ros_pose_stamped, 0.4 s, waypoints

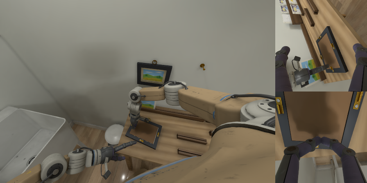R 402 -218 53, 0 0 -100, -59 81 0, 0, tips 0 -7 144, 0 6 145. L 256 -89 147, -18 -85 -49, 1 50 -87, 126, tips 0 75 146, 0 -74 147. Base. Head -31 43. Camera 87 -43 741, 62 -38 -69, -52 -85 0
right_pose: {position: {x: 0.4016, y: -0.2179, z: 0.0533}, orientation: {x: -0.310, y: 0.951, z: 0.000, w: 0.002}}
right_gripper: {position: 0.0000}
right_thumb: {thumb_x: 0.0000, thumb_y: -0.0070, thumb_z: 0.1445}
right_index: {index_x: 0.0000, index_y: 0.0060, index_z: 0.1449}
left_pose: {position: {x: 0.2557, y: -0.0894, z: 0.1474}, orientation: {x: -0.048, y: -0.863, z: 0.498, w: 0.076}}
left_gripper: {position: 0.1261}
left_thumb: {thumb_x: 0.0000, thumb_y: 0.0746, thumb_z: 0.1460}
left_index: {index_x: 0.0000, index_y: -0.0741, index_z: 0.1465}
base: {forward: 0.0000, left: 0.0000, turn_left: 0.000}
head: {pan: -0.549, tilt: 0.758}

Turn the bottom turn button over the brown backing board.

right_pose: {position: {x: 0.3145, y: -0.2149, z: 0.0544}, orientation: {x: -0.309, y: 0.951, z: 0.001, w: 0.001}}
right_thumb: {thumb_x: 0.0000, thumb_y: 0.0084, thumb_z: 0.1382}
right_index: {index_x: 0.0000, index_y: -0.0168, index_z: 0.1337}
left_pose: {position: {x: 0.2557, y: -0.0898, z: 0.1474}, orientation: {x: -0.048, y: -0.862, z: 0.499, w: 0.076}}
base: {forward: -0.0001, left: 0.0001, turn_left: 0.000}
head: {pan: -0.547, tilt: 0.760}
